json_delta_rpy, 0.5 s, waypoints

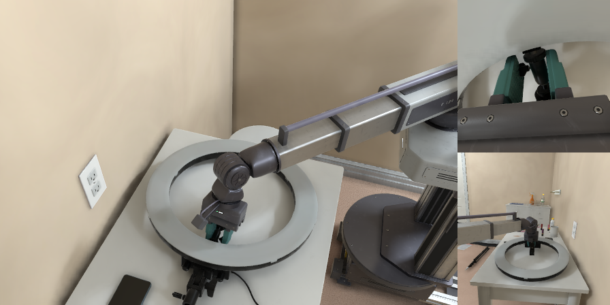R 566 571 812, 6 36 -93, 99 -12 2, 31. Camera 379 1099 1680, 21 -67 -72, -95 -30 1

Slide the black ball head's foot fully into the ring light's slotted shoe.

{"arm": {"position": {"x": -0.3, "y": 2.0, "z": -2.8}, "rotation": {"roll": -0.1, "pitch": 0.0, "yaw": 0.0}, "grip": 0.00}}
